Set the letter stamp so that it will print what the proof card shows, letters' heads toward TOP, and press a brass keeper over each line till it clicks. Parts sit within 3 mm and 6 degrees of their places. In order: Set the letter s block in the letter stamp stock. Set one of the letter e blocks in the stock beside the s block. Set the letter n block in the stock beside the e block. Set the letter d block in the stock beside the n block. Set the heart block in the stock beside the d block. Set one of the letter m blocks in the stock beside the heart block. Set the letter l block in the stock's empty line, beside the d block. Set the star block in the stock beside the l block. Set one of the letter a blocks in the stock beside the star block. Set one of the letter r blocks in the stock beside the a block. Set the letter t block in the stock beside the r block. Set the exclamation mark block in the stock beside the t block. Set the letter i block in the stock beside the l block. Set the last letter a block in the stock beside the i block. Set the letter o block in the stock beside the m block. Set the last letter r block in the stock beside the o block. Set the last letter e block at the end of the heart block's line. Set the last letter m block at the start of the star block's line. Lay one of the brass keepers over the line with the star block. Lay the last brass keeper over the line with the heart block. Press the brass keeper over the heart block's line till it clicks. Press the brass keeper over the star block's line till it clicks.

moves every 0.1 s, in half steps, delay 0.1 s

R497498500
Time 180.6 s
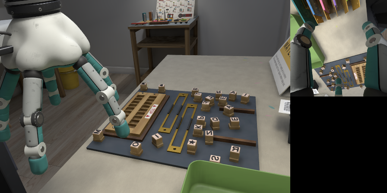C527 R469543326500600500507500600158t500410647i585472647m553573647r447573647l415472647e411406364

B500503500
B501511500
B503521500
B504532500
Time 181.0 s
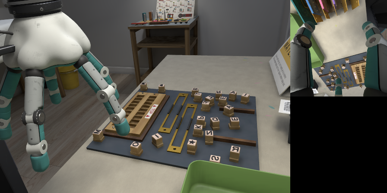C527 R469543328500600500507500600158t500410647i585472647m553573647r447573647l415472647e411406366

B505541499
B505549499
B506556499
B507561500
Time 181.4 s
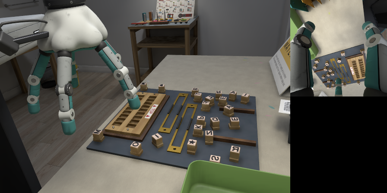C527 R473543347500600500508500600158t500410647i585472647m553573647r447573647l415472647e414406382

B507565500
R501500502 B507567499
B507566499
B507564499
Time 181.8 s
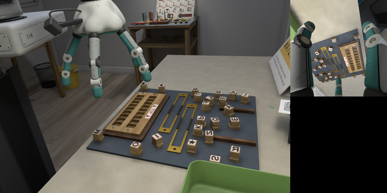C527 R478543375500600500508500600158t500410647i585472647m553573647r447573647l415472647e420406410

B507561499
B507556499
B506549500
B504541500
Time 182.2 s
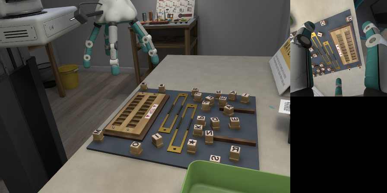C527 R483543400500600500508500600158t500410647i585472647m553573647r447573647l415472647e425406436

B503532500
B502522500
B501511500
hold
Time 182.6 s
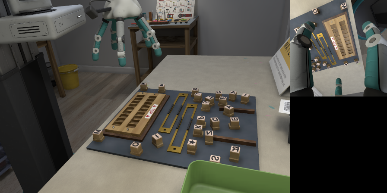C527 R485543413500600500508500600158t500410647i585472647m553573647r447573647l415472647e428406450

hold
hold
hold
hold
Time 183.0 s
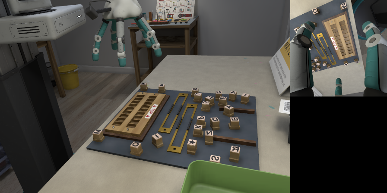C527 R485543412500600500508500600158t500410647i585472647m553573647r447573647l415472647e428406451

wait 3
Ri502499499l498499499
Ri510497495l490497495
Ri519494490l481494490
Ri518494489l482494489
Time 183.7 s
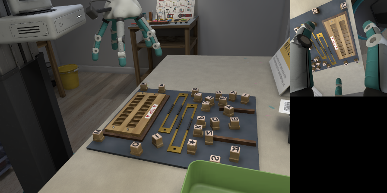C527 R485543412500600500508500600158t500410647i588471645m553573647r447573647l412471645e428406451

Ri517495487l483495487
hold
Ri509497492l491497492
hold
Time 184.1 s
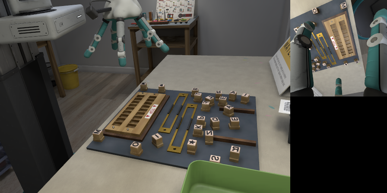C527 R485543412500600500508500600158t500410647i606466635m553573647r447573647l394466635e428406451

Ri505498496l495498496
R507496492500506500500t500504500m498497500r502497500
R519494478500518500500t500507500m496494500r504494500
R537490460501534502500t500510500m494492500r506492500
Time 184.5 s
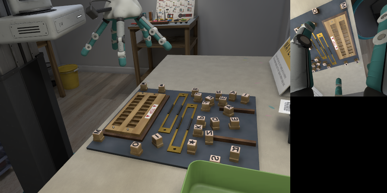C527 R486543412500600500510500600158t500411647i612463630m552572647r448572647l388464630e428406451

R556484438501548502500t500510500m494492500r506492500
R572478419501562502500t500508500m494492500r506492500
R580476406503572500500t500506500m494492500r506492500
R582476399503576500500t500505500m494491500r506491500
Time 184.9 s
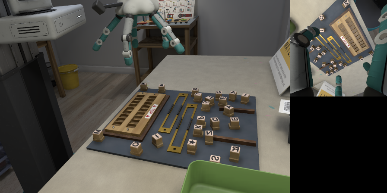C527 R498540399499600501543500590136t500424647i613463629m545562647r455562647l387463629e436411444

R580476396503578500500t500506500m494491500r506491500
R577474396503578500500t500507500m494491500r506491500
R575474392503578500500t500507500m493491500r507491500
R568476397502572499500t500508500m493491500r507491500
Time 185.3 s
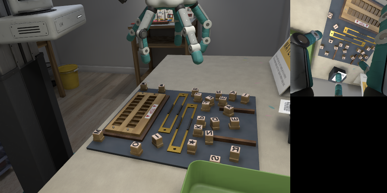C527 R515535377499600505586498551114t500432647i613463629m537551647r463551647l387463629e447422431

R558478404502566499500t500508500m493491500r507491500
R546480424500552497500t500508500m493491500r507491500
R532486446500536497500t500508500m493491500r507491500
R519490471499522498500t500509500m493490500r507490500
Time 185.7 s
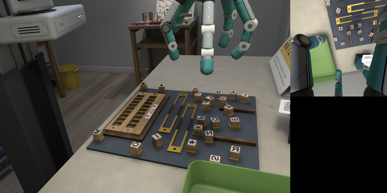C527 R528530356501600507600498505089t500441647i613463629m529540647r471540647l387463629e456438418

R504494489t500510500m493490500r507490500
Rt500510500m493490500r507490500
Rt500510499m493491499r507491499
Rt500511499m493491499r507491499
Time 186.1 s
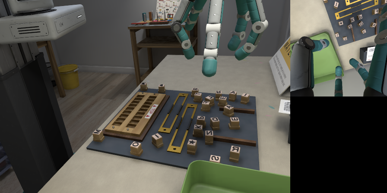C527 R531529352502600507600498495062t500453647i613463629m521529647r479529647l387463629e457442416

R500498503t500511500m497495500r503495500
Rt500511500m497496500r503496500
R498496504t500511500m498496500r502496500
R498494504t500511500m498497500r502497500
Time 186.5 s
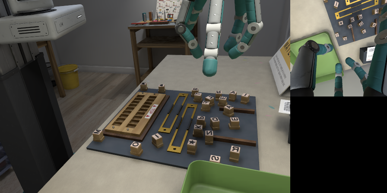C527 R531529352502600507600498495040t500467647i613463629m515521647r485521647l387463629e457441416

Rt500504498i499500501m497496498r503496498l501500501
Rt500512494i496502504m492489494r508489494l504501504
R498498501t500502500i501500500m500500501r500500501l499500500
Rt500505499i499500501m498497499r502497499l501501501
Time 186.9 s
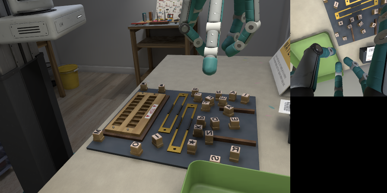C527 R531529353503600507600498495023t500478644i612464630m511515645r489515645l388463630e457441416

R498504501t500511495i495501504m494492495r506492495l503501502e500508500
R497514502t500498502i501500499m502504501r498504501l498499498e500518500
R497526502l496499496e500530500
R498534501l494498494e500538500
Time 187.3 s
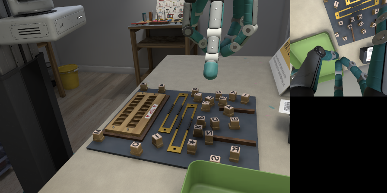C527 R531531353503600507600498495010t500487642i609464632m507510643r492510643l392465634e457443416

R498544501i502499498m503503502e502542499
R498550501e502544499
R498544501t500499500e502542499
R498536504e500538500
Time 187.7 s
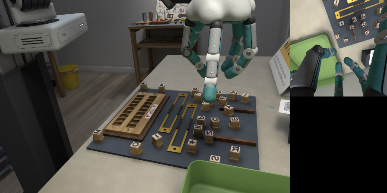C527 R531541352503600507600498495027t500479646i613464629m513518647r488518646l390464632e457452416

R498534504e500538500
R498534501e500540500
R498534501e500540500
R498536501e500540500
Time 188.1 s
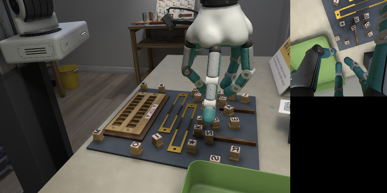C527 R531549353503600507600498495028t500478646i613463629m513518647r488518646l390464632e458460416

R498536501e500540500
R498534501e500540500
R497536502e500540500
R497538502e500542500
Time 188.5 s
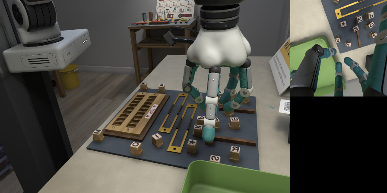C527 R531557353503600507600498495028t500478646i613463629m513518647r488518646l390464632e458468416

R498540501e500544500
R498540501e502544499
R498538501e500542500
R498538501e500542500
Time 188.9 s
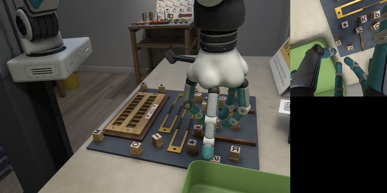C527 R531566353503600507600498495028t500478646i613463629m513518647r488518646l390464632e457477416

R498538501e500542500
R498536501e500540500
R498532501e500538500
R500524503e498536501
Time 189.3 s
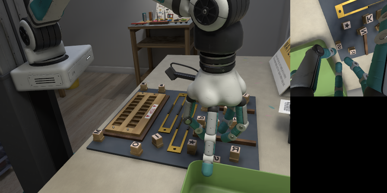C527 R531575353503600507600498495028t500478646i613463629m513518647r488518646l390464632e457486416

R500514503e498526501
hold
hold
hold
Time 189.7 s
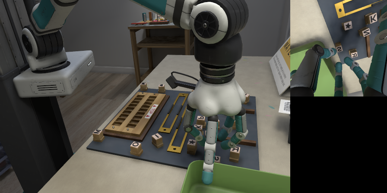C527 R531579353503600507600498495028t500478646i613463629m513518647r488518646l390464632e457491416

hold
hold
R497506502
R498512504
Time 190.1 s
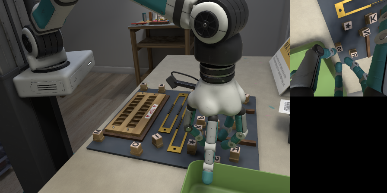C527 R531579353503600507600498495028t500478646i613463629m513518647r488518646l390464632e457491416

R499522506
R500530507
R499528506
R500516503
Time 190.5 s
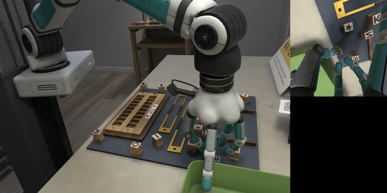C527 R531585354502600507600498495028t500478646i613463629m513518647r488518646l390464632e458492416

R500506503
hold
hold
hold
hold
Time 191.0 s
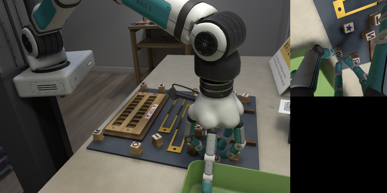C527 R531586354503600507600498495028t500478646i613463629m513518647r488518646l390464632e458493416

hold
hold
R497496500
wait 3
R503506508
R507514512
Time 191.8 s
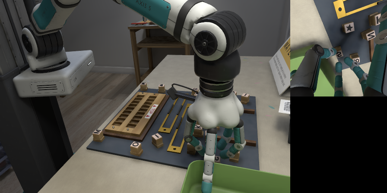C527 R531586354503600507600498495028t500478646i613463629m513518647r488518646l390464632e458493416

R506522511
R501522504
R497520502
R497514502t500501500m499499500r500499500l497499497
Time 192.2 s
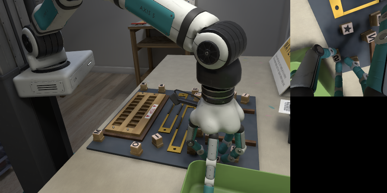C527 R532591355502600507600498495028t500478646i613463629m513518647r488518646l390464632e460494416

R498508501t500505500m497496500r502497500
hold
R498498501499500498500t500504500r502496500
Rt500500499i499500501m499499499r500499499l498499498
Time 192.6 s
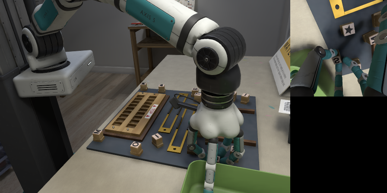C527 R532593355503600507600498495021t500482647i613463629m511515647r489516646l390464632e460495415

Ri498501502r500500499l499500499
Ri497501503
Rt500502500r500499500l499500499
Ri498501502
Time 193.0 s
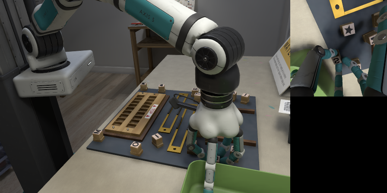C527 R532593355503600506600497495021t500481646i611464631m510514646r489516646l391465633e460495416

R498496501l498499498
R498490501r501498499
R498480501i499500501
R498468501
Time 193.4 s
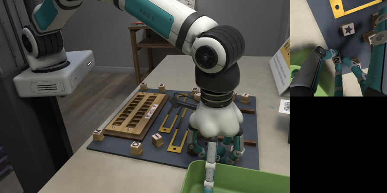C527 R532592355503600506600497495021t500482647i609465632m510514646r488516646l392465633e460494416

R497458502
R487448512i501500499
R473444525500500503500
R454456542498500504500
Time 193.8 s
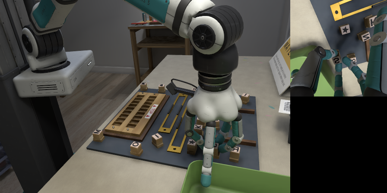C527 R531583357503600506600497495021t500482647i609465633m510514646r489516646l392465633e458490418

R437472556496500505500
R422484570496500508500
R416490578494498509500r501499500
R412494580496498508500
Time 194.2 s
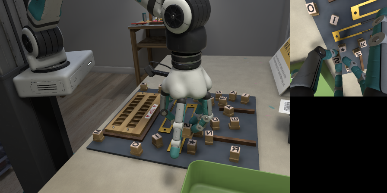C527 R516578369498600503600502495021t500482647i608465634m510514646r489516646l392465633e449475427

R412496580496500508500
R411500578496500508500m500499500
R413504577497500510500
R419508572497500510500r501498499
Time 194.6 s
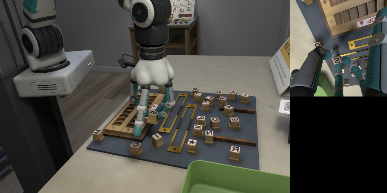C527 R497578387493600499600507496021t500482647i608465634m510514646r489516647l392465633e436462440

R432514563496500508500
R447518547
R465520531498500504500
R482514516
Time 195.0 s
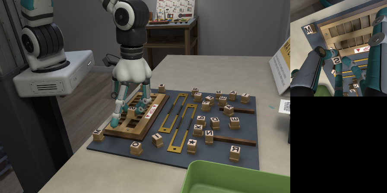C527 R484581399489599496599511495020t500482647i608465634m510513646r489516647l392465633e427456449

R494504505501500502500
hold
hold
hold
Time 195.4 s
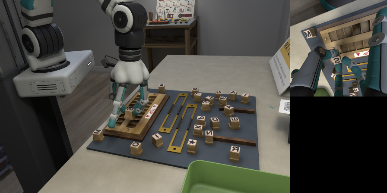C527 R483582400488599496599512495020t500482647i608465634m510513646r489516647l392465633e427456449

hold
R499500498
hold
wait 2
R497512500499500498500
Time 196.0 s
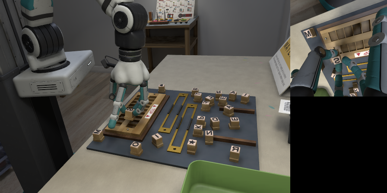C527 R483582400488599496599512495020t500482647i608465634m510513646r489516647l392465633e427456449

R499524498498498497500
R499526498
R500520500
R498514501
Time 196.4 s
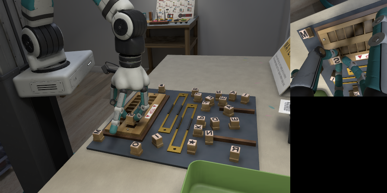C527 R483587399489599495599511496020t500482647i608465634m510513646r489516647l392465633e429457448

R498508501
R501504502
R504502502502500499500
R500502500505500494500
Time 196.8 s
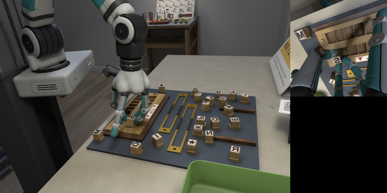C527 R483589400489599495599511496020t500482647i608465634m510513646r489516647l392465633e430457447

R495504496509500486500
R491508494513500480500
R490510493513500480500i502499498l498500499
R492506493508500487500t500501500i501500499r500499500l499500499
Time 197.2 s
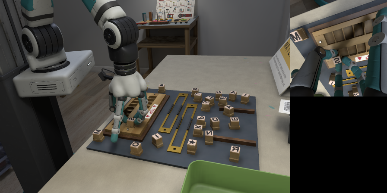C527 R483591399500600503600500496020t500482647i608465634m510513646r489516647l392465633e428457446

R496500498504500495500t500499500i501500500r500501500l501500500
Rm501501500r499501500l501500500
Rt500499500r499501500
Rt500499500i500499500m501502500r499501500l499500500
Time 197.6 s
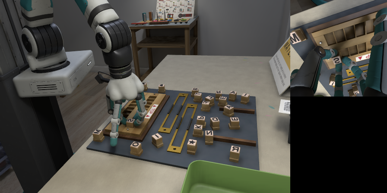C527 R482591399504600506600496496022t500481647i607466634m510513646r488517647l393465633e427457445

Rt500498500i498500502m502502500r499502500l498499499
Ri499500501r499501500l500500501
Rt500498500i503499498m501502501l499500499
Ri505499496m501502501l498499498
Rl497499497
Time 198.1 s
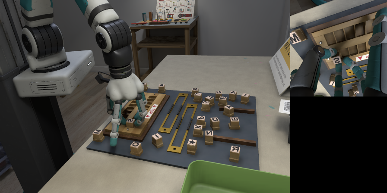C527 R482591399504600506600496496026t500479647i607465634m512515646r487518647l391465633e427457445

Ri504499497l497499497
Rm500501500
hold
Ri501499499
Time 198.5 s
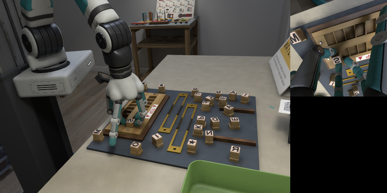C527 R482591399504600506600496496028t500478647i611464631m513517647r487518647l387463629e427457445

Ri502499498
R498492501
R498484501i501500499
R498476501
R502466499
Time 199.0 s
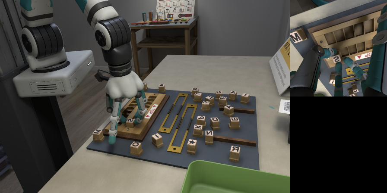C527 R482589399504600506600496496028t500478647i613463629m513517647r487518647l387463629e426457446

R518456497
R536452495500496500500
R565460494500494500500
R590474490500492500500
